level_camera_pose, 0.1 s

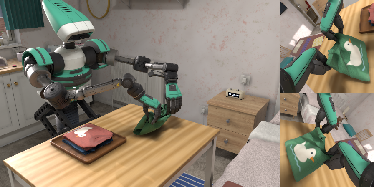R 45 508 1069, 0 100 0, 100 0 3, 0, tips 16 38 124, 22 54 127, 4 48 125, -12 47 122, -28 49 109. L 134 508 1157, -2 100 0, -6 0 100, 0, tips 14 -40 125, 22 -52 126, 4 -49 125, -13 -47 122, -28 -49 110. Base. Camera 604, -1 33 94, 100 2 0
R511627517500600500600500503000t500500500i500500500m500500500r500500500l500500500 L533627539498600500494500600000t500500500i500500500m500500500r500500500l500500500 B500500500

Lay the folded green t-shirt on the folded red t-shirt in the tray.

Rt505541476i497471486m502489493 L534627539t507457475i497528486m501511493r500499500
